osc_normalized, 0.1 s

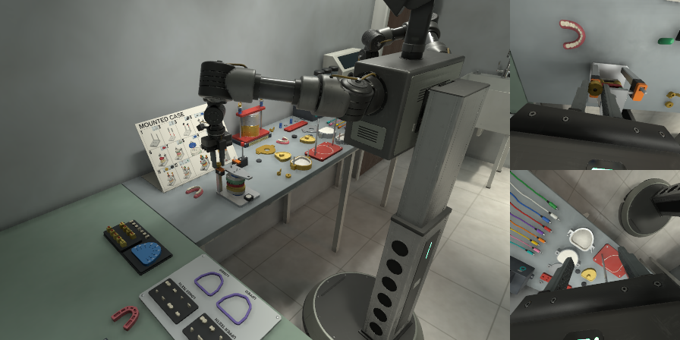R 435 -368 251, 0 0 -100, -85 53 0, 81. L 501 446 142, 0 0 -100, -2 -100 0, 24. Base. Camera -458 1040 755, 67 -55 -50, -63 -78 0

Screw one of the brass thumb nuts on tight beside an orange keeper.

[0.000, 0.000, 0.000, 0.000, 0.000, 0.000, -0.47, 0.000, 0.000, 0.000, 0.000, -0.001, -0.327, 1.00, 0.000, 0.000, 0.000]
